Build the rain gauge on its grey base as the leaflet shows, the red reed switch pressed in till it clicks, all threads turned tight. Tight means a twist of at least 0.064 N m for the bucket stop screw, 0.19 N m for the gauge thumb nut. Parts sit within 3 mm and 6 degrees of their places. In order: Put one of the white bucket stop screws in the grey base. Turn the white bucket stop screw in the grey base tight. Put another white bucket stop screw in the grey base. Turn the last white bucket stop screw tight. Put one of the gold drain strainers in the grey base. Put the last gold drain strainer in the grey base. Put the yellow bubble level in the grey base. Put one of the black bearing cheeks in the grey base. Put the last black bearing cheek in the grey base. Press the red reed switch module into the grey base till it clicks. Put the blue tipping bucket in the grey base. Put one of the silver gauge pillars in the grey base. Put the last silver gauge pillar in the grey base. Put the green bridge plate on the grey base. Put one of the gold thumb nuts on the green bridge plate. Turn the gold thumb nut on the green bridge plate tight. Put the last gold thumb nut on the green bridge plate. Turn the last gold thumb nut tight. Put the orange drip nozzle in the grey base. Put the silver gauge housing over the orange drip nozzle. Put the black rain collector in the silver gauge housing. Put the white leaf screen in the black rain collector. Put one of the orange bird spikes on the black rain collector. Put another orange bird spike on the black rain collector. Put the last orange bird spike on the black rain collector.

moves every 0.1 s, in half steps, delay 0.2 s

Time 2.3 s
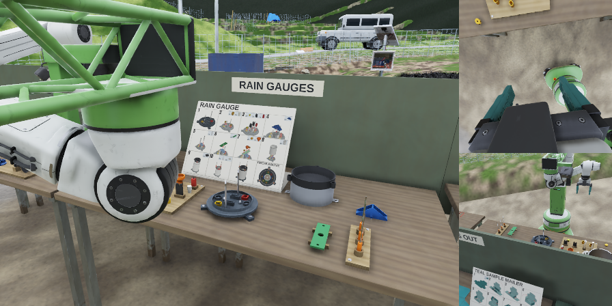C519 R404547450500600500593500464094e379512375

hold
R500496500
R500490500e500490500
R500478500e500478500
R501468498e500468500
R501460498e500462500
R500452500e500456500
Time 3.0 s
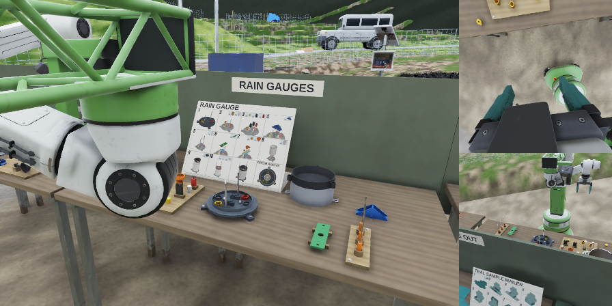C519 R404543450500600500593500464094e379509375

R500448500e502454501
R500454500e502458501
R500462500e500462500
R500462500e500462500
R500462500e500462500
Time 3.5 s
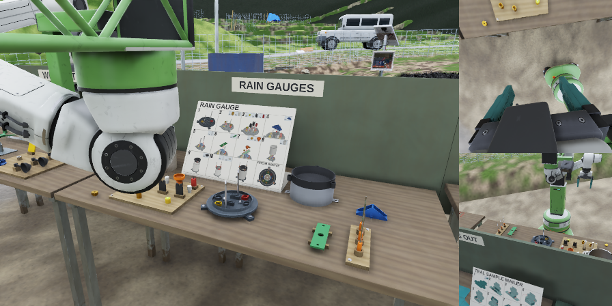C519 R404531450500600500593500464094e379498375

R500460500e500462500
R500460500e500460500
R500462500e500460500
R501460498e500460500
R501460498e500460500
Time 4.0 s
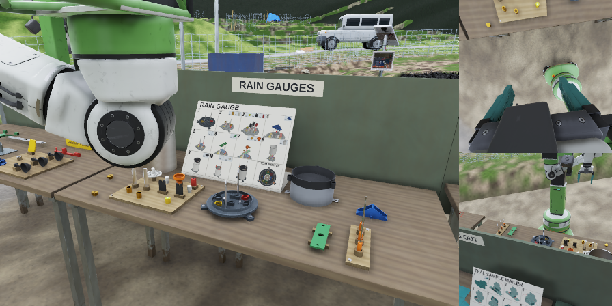C519 R404521450500600500593500464094e379487375

R500460500e500462500
R500464500e500464500
R500464500e500464500
R500462500e500462500
R500460500e500462500
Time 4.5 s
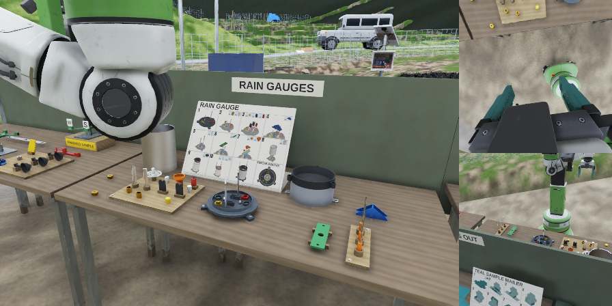C519 R404510450500600500593500464094e379477375

R502462501e500462500
R502462501e500462500
R501462498e500462500
R501462498e498464499
R500462500e498462499
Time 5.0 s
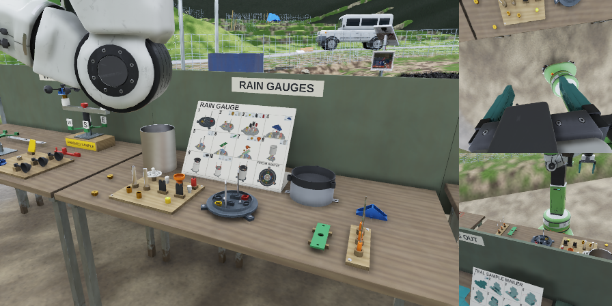C519 R404500450500600500593500464094e379467375

R500464500e498460499
R500470500e498464499
R500480500e498476499
hold
hold
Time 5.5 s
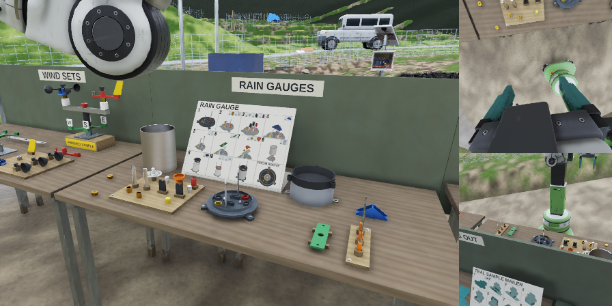C519 R404491450500600500593500464094e379456375

hold
hold
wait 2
B502500500
B507499500
B512498500
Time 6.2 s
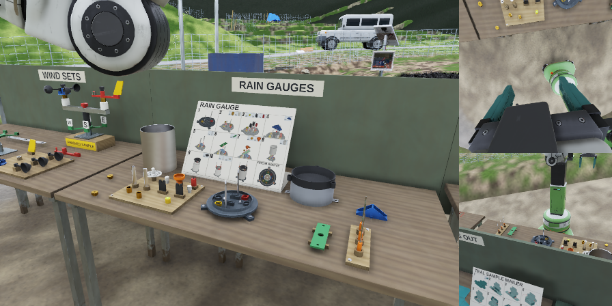C519 R404490450500600500593500464094e379455375

B517498500
B522498500
B527497500
B530496501
B533496501
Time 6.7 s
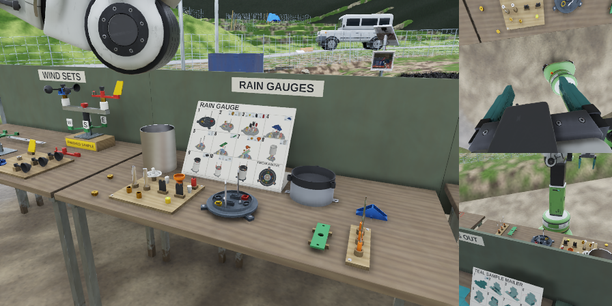C519 R407490457500600500593500464094e382455382

B537496500
B539496500
B540495500
R499498497 B541495500
B542495501
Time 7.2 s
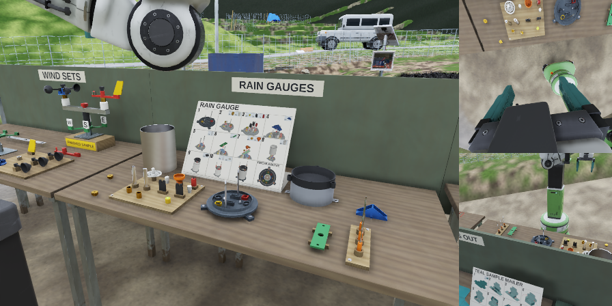C519 R417490474500600500593500464094e391455399

B542495501
B541496500
B539496500
B537496500
B534496500
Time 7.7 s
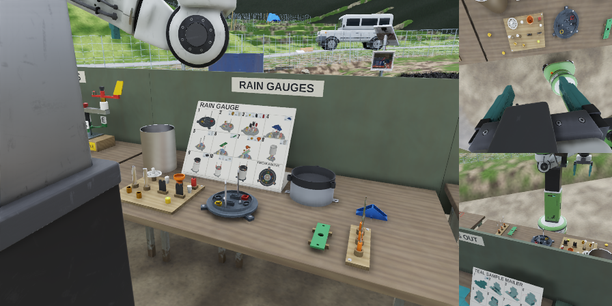C519 R427490495500600500593500464094e402455419

B530496500
B526497501
B522498501
B518498500
B513498500
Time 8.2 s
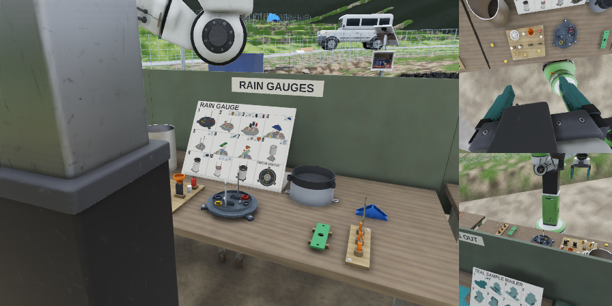C519 R435490511500600500593500464094e410455435

B507499500
hold
hold
hold
hold
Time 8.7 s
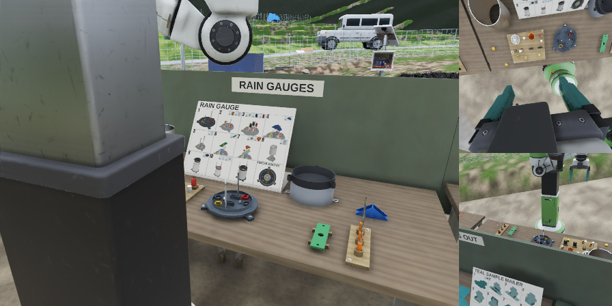C519 R438490516500600500593500464094e413455441

R507512503500500500460
R516530508500498500460
R527550513500496500460
R538566518e493524523
R550586521500496500460e494530532
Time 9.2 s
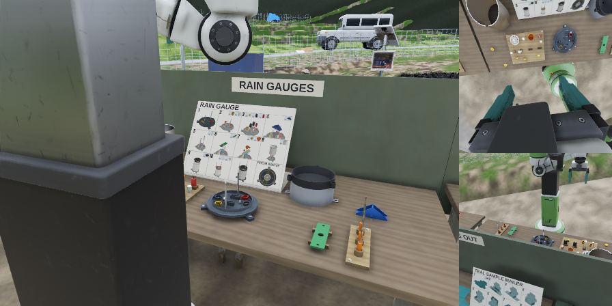C519 R440495517500600500594500465094e412457442

R555602524500494500460e493542543
R555612524500494500460e494546546
R549616523500496500467e496552547
R540620519e497560545
R531624514501498498500e497564536
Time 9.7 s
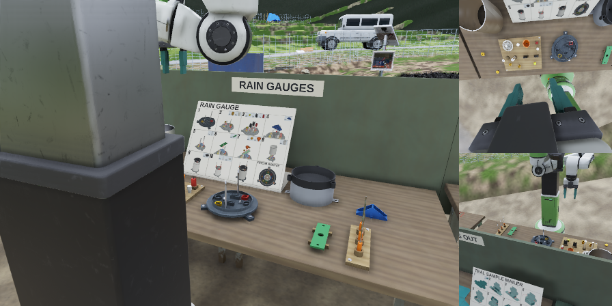C519 R454521523500600500595500470052e411466452

R521626507e495570524
R512628503e496576518
R504630502e500572515
R500630500
R501628498
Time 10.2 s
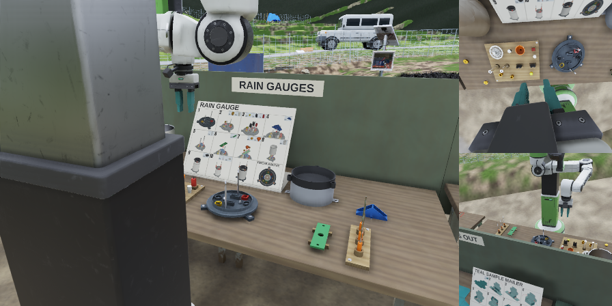C519 R460556526500600500596500471032e410484461

R500628500
R500628500e513576510
R501628498e516570512
R500626500e518570508
R500620500e521570507
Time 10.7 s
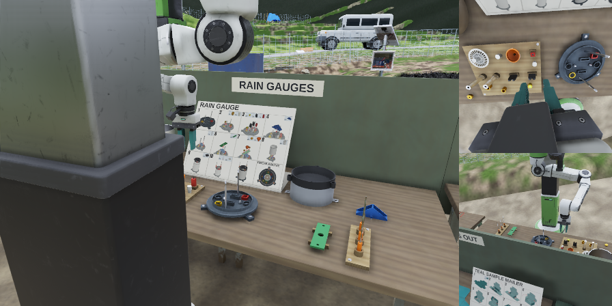C519 R460591526500600499596500471032e412505463

R501604498
R499584497
R500558500
R500536500
R500516500
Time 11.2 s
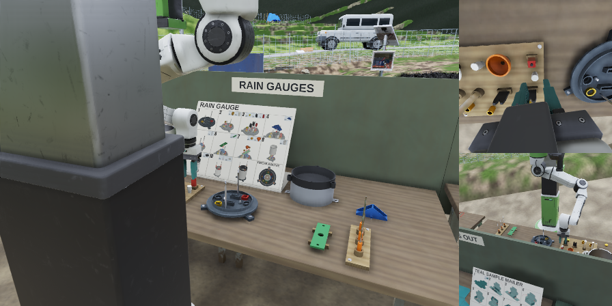C519 R460620526500600500596500471032e417523465

R500506500
hold
hold
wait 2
R497512501
R497524501
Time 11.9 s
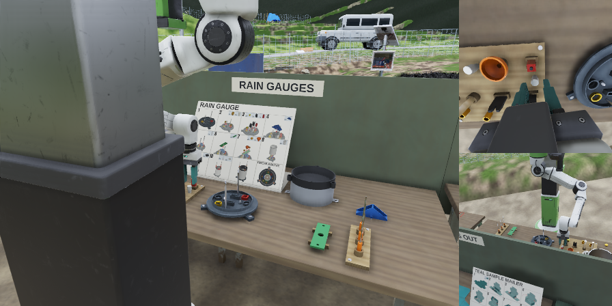C519 R460623526500600500596500471032e418526465

R498528499
R501522498500498500481
R500514500
hold
hold
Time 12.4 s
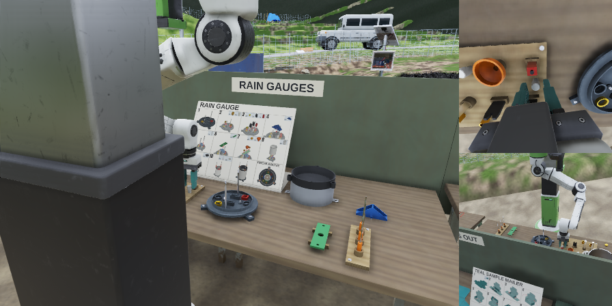C519 R459628526500600500596500471032e420529465

R500498500
hold
R500496500
R501484498500500500495
R504472497500498500500e492478503
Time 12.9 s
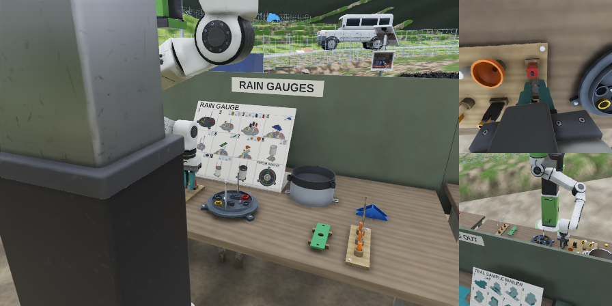C519 R459629526500600500596500471017e420530465

R518464491500488500500
R535466481500476500500
R556474469500462500500
R575484458500450500500
R593488448498440499500
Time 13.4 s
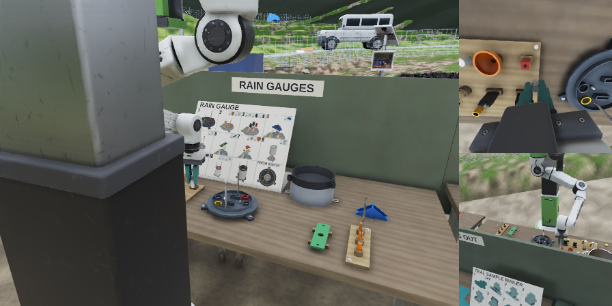C519 R465621523500600500599500484016e418526465

R601486443498432499500
R605484441499428502500e531560495
R603486440499428502500e539566496
R596488445500434500500e543568493
R583488455500442500500
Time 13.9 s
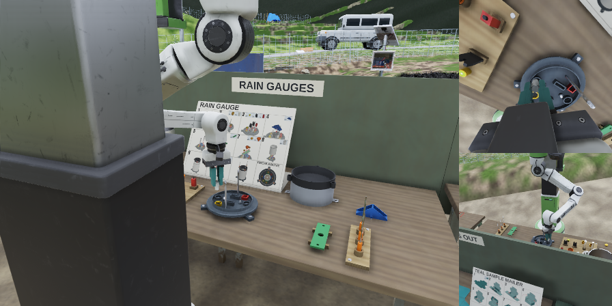C519 R491618509500600500591500542016e424538462

R565492464500456500500
R548500474498468499500
R527512484498480499500
R512522492
R504524497500498500500
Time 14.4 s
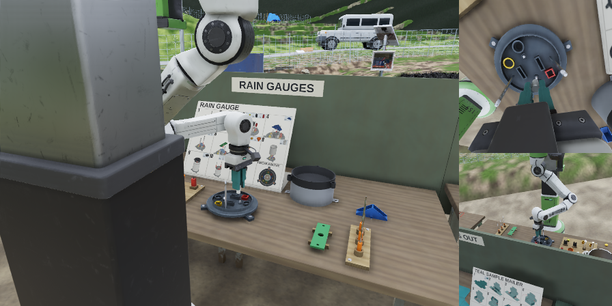C519 R509616499500600500565500576016e434554460

R500520500
R500512500
hold
R500502500
hold
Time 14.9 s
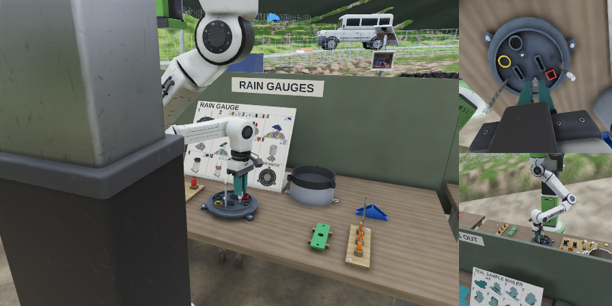C519 R509621498500600500563500577016e437556459

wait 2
R500502500
R500504500
R500506500
R500508500
R501508498
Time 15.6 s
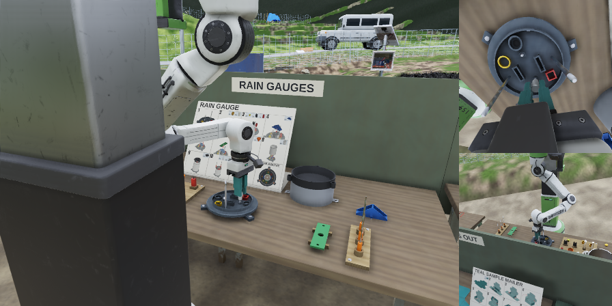C519 R509622498500600500563500577016e437556459

R501508498
R500506500
hold
hold
R500502500500522500500
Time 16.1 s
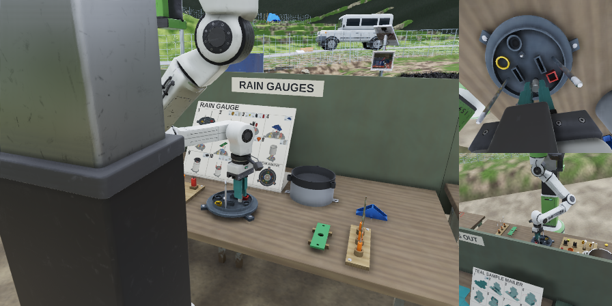C519 R509624498500600500563500577017e437557459

R500502500500548500500
R500502500500576500500
R500502500500596500500
R500502500500606500500e487434576
R500502500502608501500
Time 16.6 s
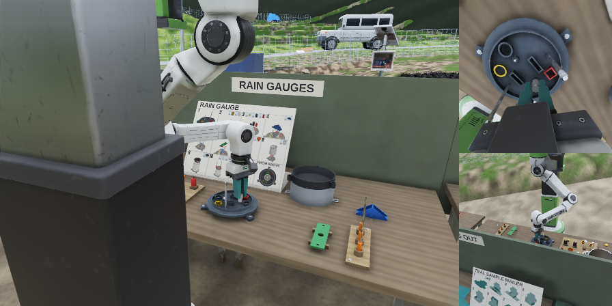C519 R509624498500600499585500553016e435552465

R500502500502608501500
R500502500500608500500
R500502500500608500500
R500502500500608500500e523436570
R500502500500608500500
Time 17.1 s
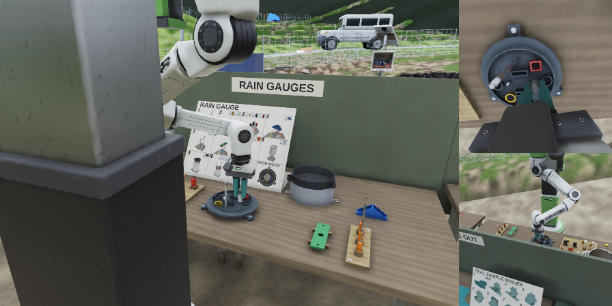C519 R509624498500600500591500458017e434535484

R498502499500606500500
R498502499502606501500e542442561
R500502500502608501500e544444558
R500500500500608500500e528470531
R500500500500606500500e512488512
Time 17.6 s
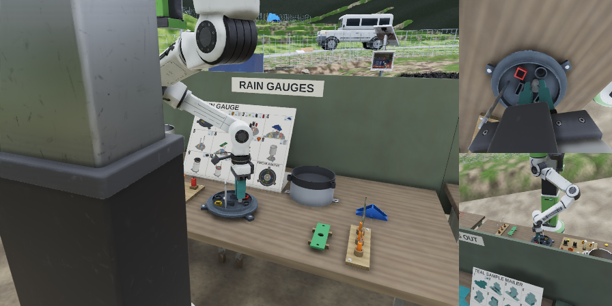C519 R509624498500600500514500401017e441518501

R498500499500606500500e506496505
R498500499500608500500e502500501
R500500500500608500500e499504497
R500500500500608500500e499504497
R500500500500606500500e503496504
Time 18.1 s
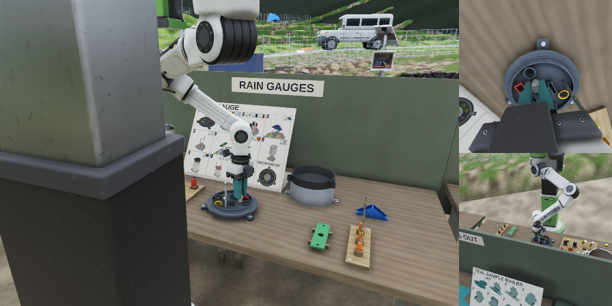C519 R509624498500600500424500435017e446513506

R500500500500606500500e503496504
R500500500500608500500e500500500
R500500500500604500500e496502498
R500500500500586500500e498500499
R498500499500562500500
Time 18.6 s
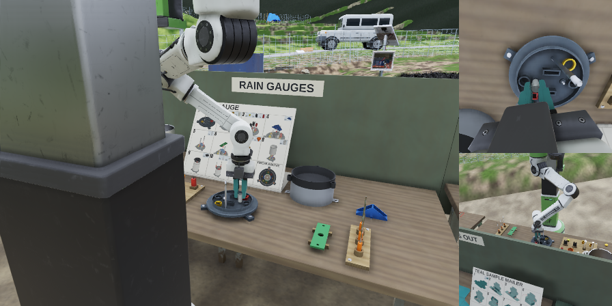C519 R509624498500600500404500529017e446513506

R498500499500532500500
R498500499500510500500
hold
hold
R498500499500500500510
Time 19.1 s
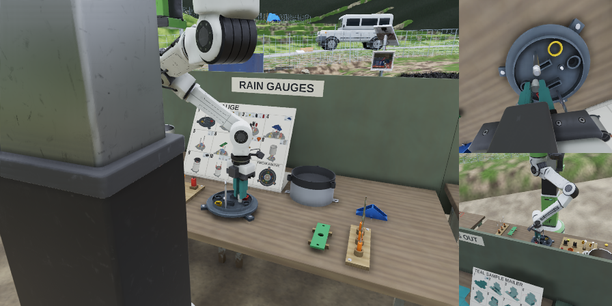C519 R509624498500600500428500570017e447512507

R498500499500500500507
hold
hold
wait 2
R502500501500488500500
R502500501500466500500
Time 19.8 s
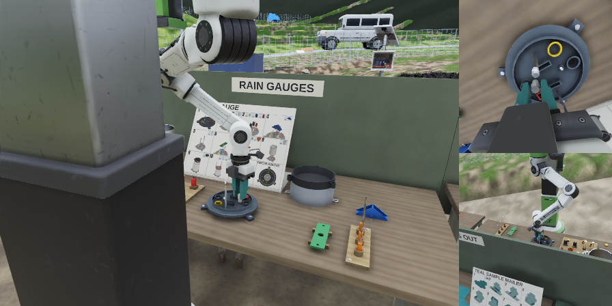C519 R509624498500600500429500570024e447512507

R500500500500440500500
R501500498500414500500
R501500498500398500500e457562440
R500498500500392500500
R500498500500392500500
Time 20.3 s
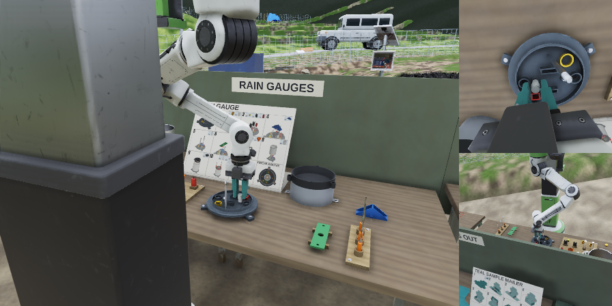C519 R509624498500600500403500525024e442518501

R500500500500394500500
R500500500500394500500
R500500500500392500500e489566429
R500500500502392501500
R500500500501392503500
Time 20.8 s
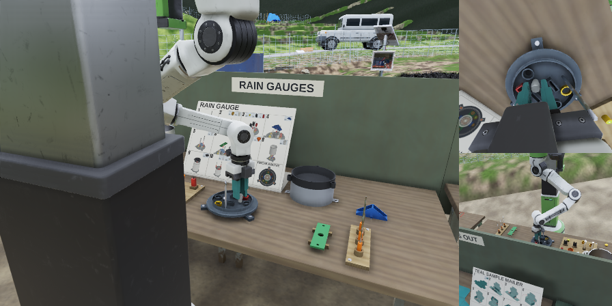C519 R509624498500600500427500432024e434534484

R500500500499392502500e510564427
R503500499500394500500
R501500498500394500500
R500500500500392500500e529560428
R500500500500392500500
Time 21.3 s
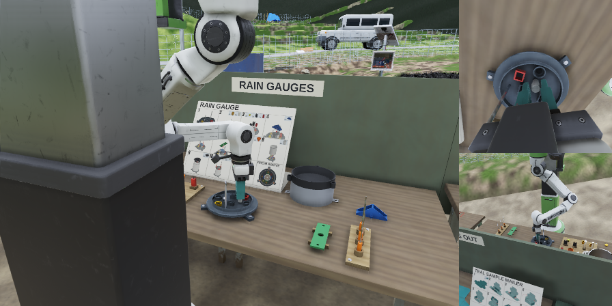C519 R509624498500600500519500402024e435552464

R500498500500394500500
R500498500499394502500e548552434
R501500498499392502500
R503500499500392500500
R500500500500394500500e558538447
